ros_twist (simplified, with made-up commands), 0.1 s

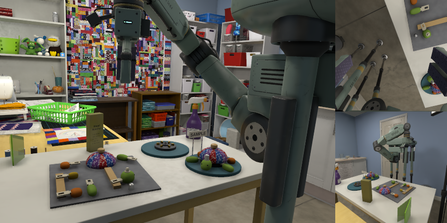R 412 284 323, -1 3 -100, 93 -38 -3, 120. Base. Camera -129 500 365, 84 -51 -18, -51 -86 5

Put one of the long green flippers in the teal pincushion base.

twist: {linear: {x: 0.000, y: 0.000, z: 0.000}, angular: {x: 0.00, y: 0.00, z: 0.00}}
gripper: {position: 0.120}
cmd_vel: {linear: {x: 0.092, y: -0.192}, angular: {z: 0.00}}
